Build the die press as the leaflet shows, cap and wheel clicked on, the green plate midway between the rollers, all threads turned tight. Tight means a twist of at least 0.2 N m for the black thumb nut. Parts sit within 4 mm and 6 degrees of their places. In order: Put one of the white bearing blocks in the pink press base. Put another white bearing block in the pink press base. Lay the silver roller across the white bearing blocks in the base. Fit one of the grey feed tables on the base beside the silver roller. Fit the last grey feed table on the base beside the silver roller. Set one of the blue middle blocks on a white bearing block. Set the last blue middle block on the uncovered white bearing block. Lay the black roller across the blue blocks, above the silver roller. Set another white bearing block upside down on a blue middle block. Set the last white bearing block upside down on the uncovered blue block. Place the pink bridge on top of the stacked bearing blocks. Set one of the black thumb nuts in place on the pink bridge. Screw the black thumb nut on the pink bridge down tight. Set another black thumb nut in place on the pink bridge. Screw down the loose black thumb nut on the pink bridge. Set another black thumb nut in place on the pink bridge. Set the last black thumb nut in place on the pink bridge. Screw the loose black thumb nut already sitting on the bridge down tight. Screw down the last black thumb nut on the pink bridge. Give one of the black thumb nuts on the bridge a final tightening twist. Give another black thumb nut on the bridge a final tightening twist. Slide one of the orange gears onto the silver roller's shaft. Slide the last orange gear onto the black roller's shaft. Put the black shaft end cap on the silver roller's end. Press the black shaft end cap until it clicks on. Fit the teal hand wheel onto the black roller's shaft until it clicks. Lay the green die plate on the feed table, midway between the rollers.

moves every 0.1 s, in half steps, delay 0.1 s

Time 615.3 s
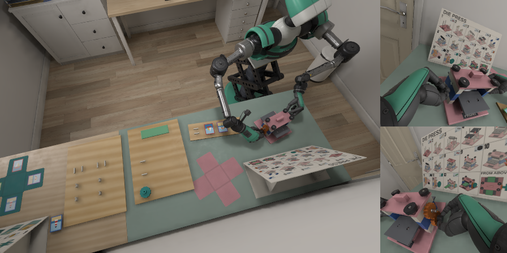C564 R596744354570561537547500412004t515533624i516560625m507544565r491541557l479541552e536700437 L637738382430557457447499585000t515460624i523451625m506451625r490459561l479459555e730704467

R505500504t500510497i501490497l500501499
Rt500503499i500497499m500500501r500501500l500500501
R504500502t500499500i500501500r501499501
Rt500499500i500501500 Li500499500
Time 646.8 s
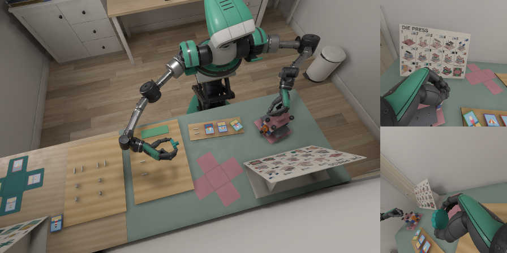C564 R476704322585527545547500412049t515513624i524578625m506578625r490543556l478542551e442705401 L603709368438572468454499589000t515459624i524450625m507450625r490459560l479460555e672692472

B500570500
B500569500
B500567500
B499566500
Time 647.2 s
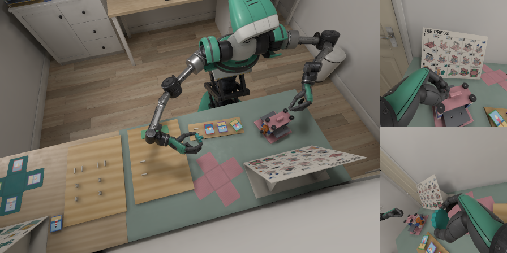C564 R506704329585527545547500412049t515513624i524578625m506578625r490543556l478542551e472705409 L633709375438572468454499589000t515459624i524450625m507450625r490459560l479460555e702692479

B499564500
B500561499
B500559499
B500556500
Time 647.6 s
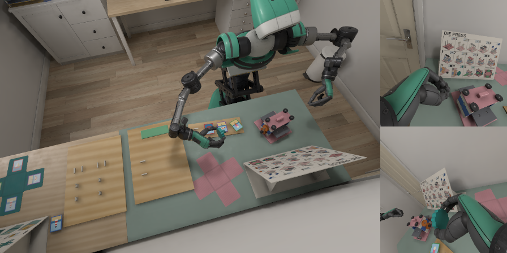C564 R533704336585527545547500412049t515513624i524578625m506578625r490543556l478542551e499705416 L660709382438572468454499589000t515459624i524450625m507450625r490459560l479460555e728692486

B500554500
B500550500
B500547500
B500544500
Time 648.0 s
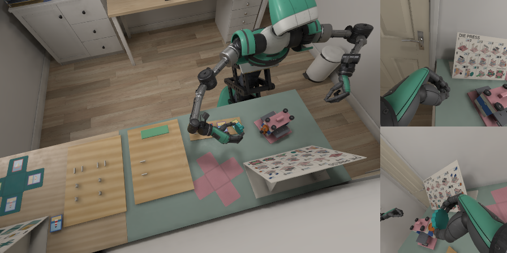C564 R553704341585527545547500411049t515513624i524578625m506578625r490543556l478542551e522705421 L680709387438572468454499589000t515459624i524450625m507450625r490459560l479460555e751692491

B500541500
B500536500
B500532500
B499529500
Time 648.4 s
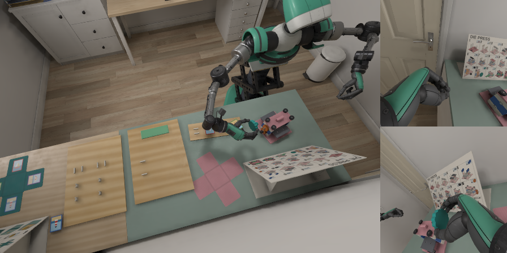C564 R573704346585527545547500411049t515513624i524578625m506578625r490543556l478542551e539705425 L700709392438572468454499589000t515459624i524450625m507450625r490459560l479460555e768692496

B499525500
B500520500
B500515500
Rt503527494i498486497m501487496 B500511500
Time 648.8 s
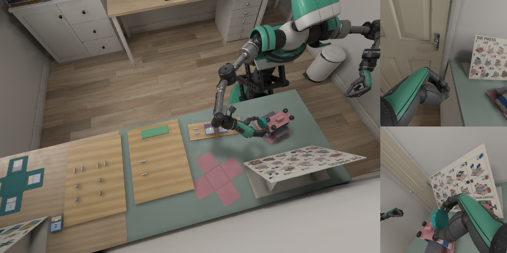C564 R583704349585528545547500411049t515513624i524578625m506578625r490543556l478542551e549705428 L710709395438572468454499589000t515459624i524450625m507450625r490459560l479460555e779692498

B500507500
hold
hold
hold
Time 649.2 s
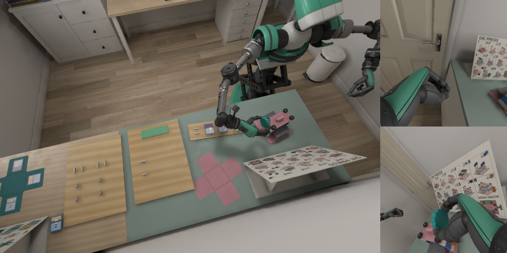C564 R587704349585527545547500411049t516513624i523577625m507578625r490543556l478542551e553705429 L714709396438572468454499589000t515459624i524450625m507450625r490459560l479460555e782692499

R500514500 L485504496
R504530502 L471512494
R507556502 L446520488
R507576502500498497500 L425526483
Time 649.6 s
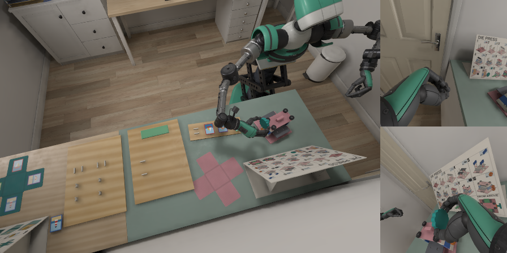C564 R586706349585527545547500411049t516513624i523577625m507578625r490543556l478542551e552706429 L711710395438572468454499589000t515459624i524450625m507450625r490459560l479460555e782692497

R507586502 L410534479
R505586504e513544500 L405536479e469500414
R502574503 L405536479e461500410
R501560502 L405534479e453504410
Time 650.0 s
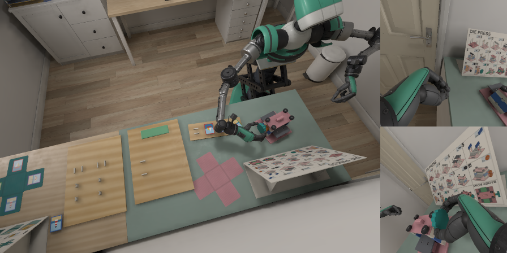C564 R588725350585526546547500412049t516513624i523577625m507578625r490543556l478542551e554714430 L692717391438572469454499589000t515459624i524450625m507450625r490459560l479460555e777692480

R500538500 L403536480e449510414
R500518500 L403536480e438512416
R501506502 L404536481e432514421
R501502502 L406536480e426516428
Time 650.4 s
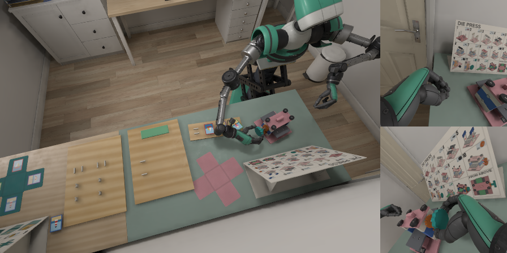C564 R588734350585526546547500412049t516513624i523577625m507578625r490543556l478542551e556717429 L674724386438572469454499589000t515459624i524450625m507450625r490459560l479460555e766694461

L407536479e424518434
L411532481e424518444
L422530486e429518455
L436522488e441514467
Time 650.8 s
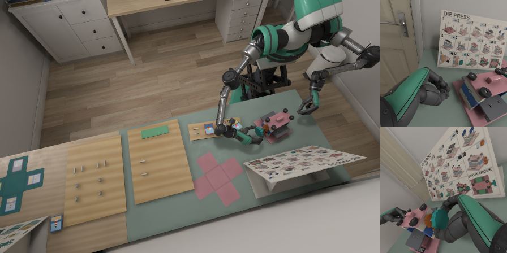C564 R588735350585526546547500412049t516513624i523577625m507578625r490543556l478542551e556718429 L652733381438572469454499589000t515459624i524450625m507450625r490459560l479460555e749698447

L457516492
L475508496
L490502497
hold
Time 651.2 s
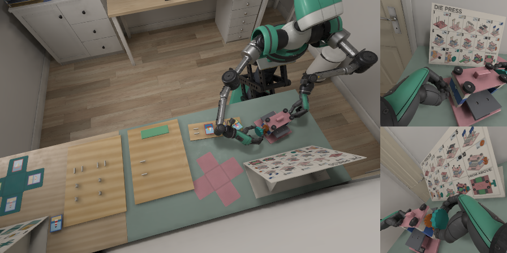C564 R588734350585526546547500412049t516513624i523577625m507578625r490543556l478542551e556718429 L641737379438572469454499589000t515459624i524450625m507450625r490459560l479460555e740700442

hold
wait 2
R501498502
R502498503
R504498505
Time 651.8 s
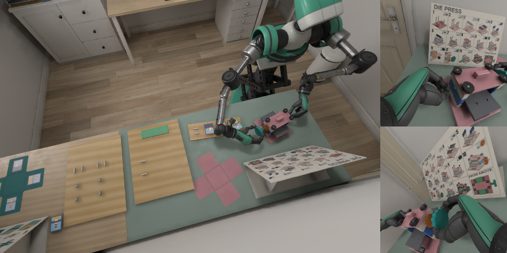C564 R588734350585526546547500412049t516513624i523577625m507578625r490543556l478542551e556718429 L641737379438572469454499589000t515459624i524450625m507450625r490459560l479460555e740700442

R505500504499498498500
R505500504
R508500504
R509500506
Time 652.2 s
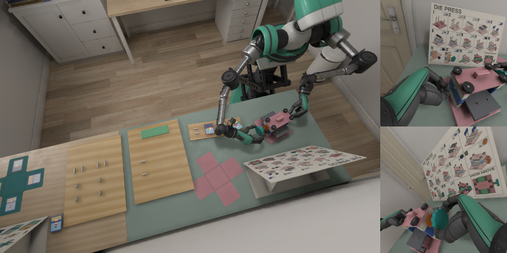C564 R589734351585526546548499412049t516513624i523577625m507578625r490543556l478542551e555718430 L641737379438572469454499589000t515459624i524450625m507450625r490459560l479460555e740700442

R509498506
R509498506
R508498504
hold
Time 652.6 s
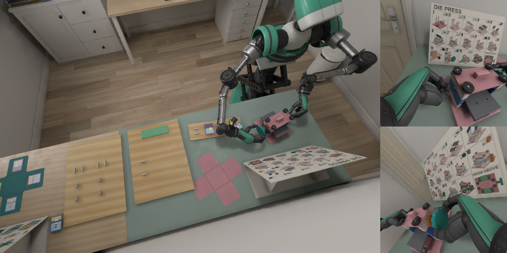C564 R591734352585526546548499412049t516513624i523577625m507578625r490543556l478542551e554719432 L641737379438572469454499589000t515459624i524450625m507450625r490459560l479460555e740700442

hold
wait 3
R502500503502500499500
R504500502502500496500
R505502504504500495500
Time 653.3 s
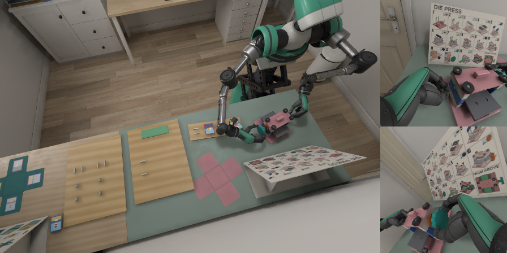C564 R592735352585525546548500412049t516513624i523577625m507577625r490543556l478542551e553719432 L641737379438572469454499589000t515459624i524450625m507450625r490459560l479460555e740700442

R505502504505500494500e506514505
R504502502504500495500
Rt501521497i499490499m499491498
Rt500507500i500497500m500497500 L501500502
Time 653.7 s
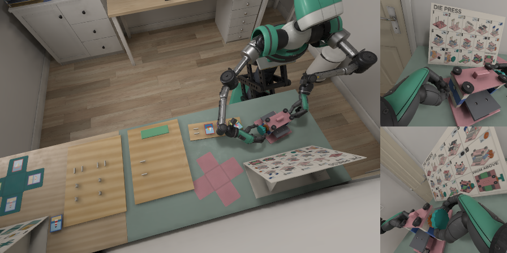C564 R592735352586520547548500412049t516513624i523577625m507577625r490543556l478542551e554721432 L641737379438572469454499589000t515459624i524450625m507450625r490459560l479460555e740700442

R504500502500500500500t500499500i500501500m500501500
Rt500499500i500501500
Rt500499500i500502500m500502500
Rt500498500i500502500m500502500
Rt500495500i500506500m500506500r500499501l500499501
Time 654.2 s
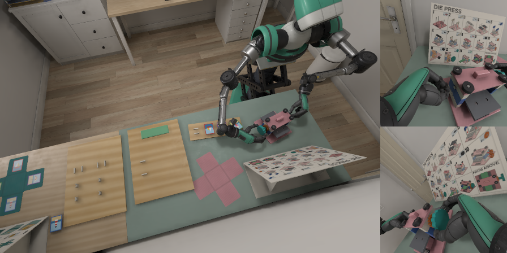C564 R592735352586520547548500412054t515510624i524579625m507579625r490543556l478542551e554721432 L641737379438572469454499589000t515459624i524450625m507450625r490459560l479460555e740700442

Rt500493500i500509500m500509500r500499502
Rt500495500r500498506l501498505
Rr500499504l501499504
Ri500502500l501498504
